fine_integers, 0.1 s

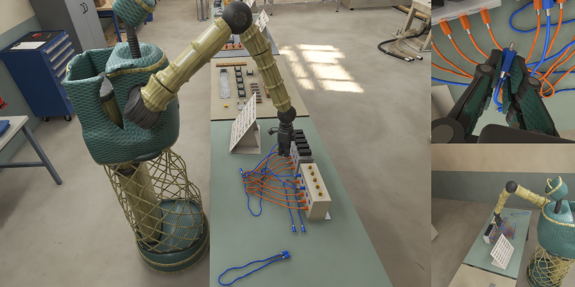R 716 -198 188, 5 -6 -100, -59 -81 2, 13. Base. Camera 307 -1196 1141, 4 76 -65, 99 -10 -5
71596,-19751,18794,29498,-9583,969,1311,0,0,0

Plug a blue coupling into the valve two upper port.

72922,-13423,17369,30605,-5951,1001,703,-3,0,-1
